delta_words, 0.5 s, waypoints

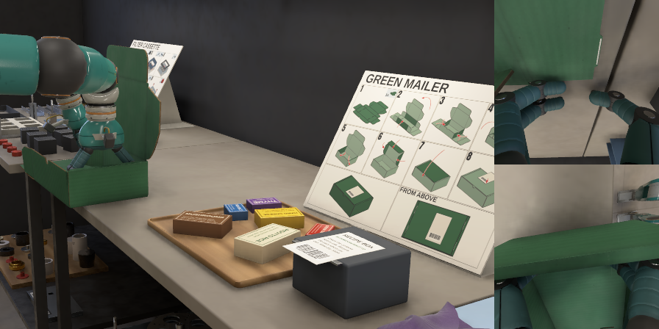R -290 367 1322, -1 100 -1, -89 -1 -45, 80, tips 0 -49 145, 12 48 146, -12 49 146. L -398 381 1675, 24 95 18, -49 -4 87, 29, tips 0 24 129, 12 -21 130, -12 -23 130. Base. Camera 385, 0 23 97, 100 -1 0

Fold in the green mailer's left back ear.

R down 9 near 1 cw 1 tipright 1 close 22t500511500i500491500m500491500 L left 5 down 3 near 4 tipnear 1 cw 1 open 3i500493502m500500500 B500499500
